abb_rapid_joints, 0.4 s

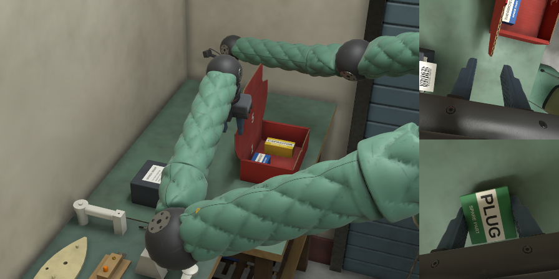R joints 56 24 -29 26 46 -62 -25, 1055 -543 824, 31 7 -95, 22 -98 0, 54. L joints 56 20 -67 102 62 -86 -4, 717 -119 1024, 5 -30 -95, -97 -25 3, 34. Torso joints 854. Camera -7 1067 1902, 47 -69 -55, -83 -56 0
T_ROB_R: MoveAbsJ [56.4,24.2,-29.2,26.1,45.8,-61.8,-25.4], vmax, fine, tool0;
T_ROB_R: g_MoveTo 54.3;
T_ROB_L: MoveAbsJ [55.9,20.4,-67.4,102.2,62.1,-86.4,-3.8], vmax, fine, tool0;
T_ROB_L: g_MoveTo 34.3;
Set_torso [854.5];

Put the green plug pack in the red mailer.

T_ROB_R: MoveAbsJ [55.6,25.4,-29.1,30.1,45.6,-64.1,-23.6], vmax, fine, tool0;
T_ROB_R: g_MoveTo 51.8;
